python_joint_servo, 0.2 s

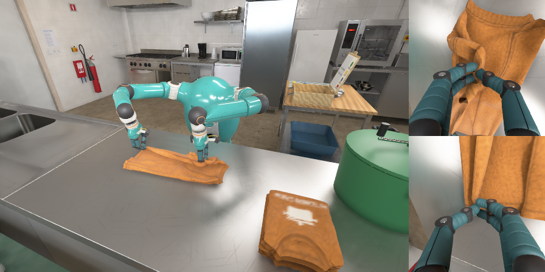R joints 112 59 -80 80 112 -101 44, 517 -201 38, -31 0 -95, 95 4 -31, 0, tips 0 -3 143, 12 6 145, -12 6 145. L joints 118 51 -83 73 -68 98 57, 551 146 59, -21 0 -98, 96 17 -21, 0, tips 0 6 143, 12 -7 145, -12 -8 145. Torso joints 409. Base. Camera 1237 402 576, -83 -30 -48, -34 94 -1
right.servo_j([1.958, 1.034, -1.395, 1.388, 1.961, -1.770, 0.761])
right.gripper.move(0.000)
right.move_thumb(0.000, -0.003, 0.143)
right.move_index(0.012, 0.006, 0.145)
right.move_middle(-0.012, 0.006, 0.145)
left.servo_j([2.067, 0.896, -1.450, 1.271, -1.193, 1.715, 0.997])
left.gripper.move(0.000)
left.move_thumb(0.000, 0.006, 0.143)
left.move_index(0.012, -0.007, 0.145)
left.move_middle(-0.012, -0.008, 0.145)
torso.move(0.409)
base.move(0.000, 0.000, 0.000)

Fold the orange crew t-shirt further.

right.servo_j([1.951, 0.997, -1.401, 1.320, 1.967, -1.797, 0.720])
right.move_thumb(0.000, 0.012, 0.133)
right.move_index(0.012, -0.008, 0.139)
right.move_middle(-0.012, -0.009, 0.138)
left.servo_j([2.052, 0.856, -1.463, 1.194, -1.195, 1.721, 0.989])
left.move_thumb(0.000, -0.010, 0.134)
left.move_index(0.012, 0.006, 0.139)
left.move_middle(-0.012, 0.005, 0.139)
